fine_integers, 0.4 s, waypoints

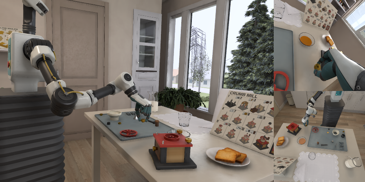R 432 -507 879, -1 -1 -100, 62 -79 1, 10, tips 17 28 124, 17 61 126, 6 45 63, -10 43 56, -22 42 51. Base. Camera -195 -1233 1143, 62 78 -12, 78 -62 3
43167,-50665,87898,29594,10236,-217,976,1670,2844,12441,1651,6117,12593,621,4523,6274,-1027,4285,5599,-2206,4202,5065,0,0,0

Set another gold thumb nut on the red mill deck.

38832,-61327,88363,31116,3455,-258,0,1821,4361,12031,1832,4628,12080,620,4524,6264,-1062,4231,5583,-2141,4123,5127,-5,7,-1
